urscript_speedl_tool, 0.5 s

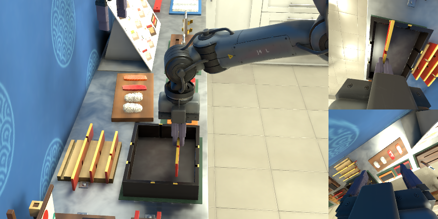R -147 515 1239, 0 100 0, 41 0 91, 94. L 35 685 896, 0 100 0, -100 0 7, 5. Base. Camera 784, 0 56 83, 100 0 0

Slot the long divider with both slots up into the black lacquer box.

speedl(in_tool([0.000, 0.000, 0.000, 0.00, 0.00, 0.00]), a=5) # right
rq_move(0) # right
speedl(in_tool([0.001, 0.002, 0.044, 0.00, 0.00, 0.00]), a=5) # left
rq_move(254) # left
set_base([0.000, 0.000, 0.000])
